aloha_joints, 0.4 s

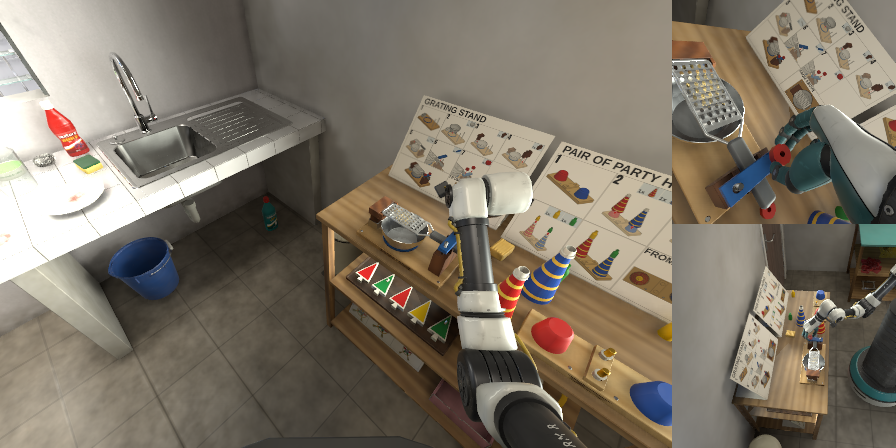R joints 36 10 88 1 -85 13, 603 -320 138, 1 0 -100, 96 -26 1, 22, tips 16 31 123, 24 67 125, 6 68 125, -10 40 64, -21 40 57. Torso joints 353. Base. Head -1 43. Camera 91 -4 657, 71 -1 -70, -1 -100 0
[0.631, 0.170, 1.530, 0.011, -1.488, 0.222, 0.22, 0.016, 0.031, 0.123, 0.024, 0.067, 0.125, 0.006, 0.068, 0.125, -0.010, 0.040, 0.064, -0.021, 0.040, 0.057, 0.353, 0.000, 0.000, 0.000, -0.010, 0.742]

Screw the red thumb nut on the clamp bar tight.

[0.773, -0.006, 1.205, -0.594, -1.639, 1.041, 0.07, 0.016, 0.042, 0.121, 0.023, 0.062, 0.124, 0.006, 0.061, 0.123, -0.010, 0.040, 0.059, -0.021, 0.040, 0.054, 0.353, 0.000, 0.000, 0.000, -0.011, 0.742]
